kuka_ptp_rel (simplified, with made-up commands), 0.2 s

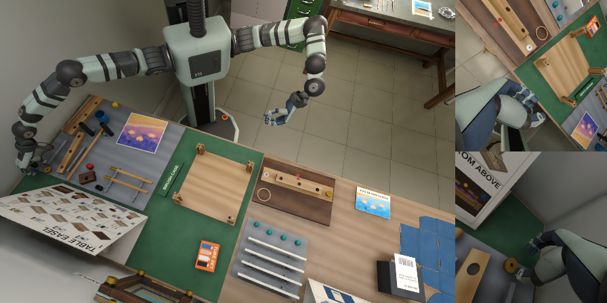R joints 149 62 -62 57 -18 -20 -7, 273 -810 58, -1 1 -100, 56 -83 -1, 35, tips 12 16 104, 20 64 105, 5 64 105, -8 34 55. L joints 130 49 64 94 55 -52 33, 474 139 244, -32 -91 -28, -39 -14 91, 20, tips 12 -23 105, 18 -55 105, 4 -55 105, -10 -56 102. Torso joints 647. Base. Camera 855 -200 962, -38 18 -91, 36 93 3

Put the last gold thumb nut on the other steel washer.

R: PTP_REL {A1 -1.74, A2 1.15, A3 1.50, A4 1.16, A5 0.00, A6 2.42, A7 -1.04}
R: GRIP(35.6)
L: GRIP(19.1)
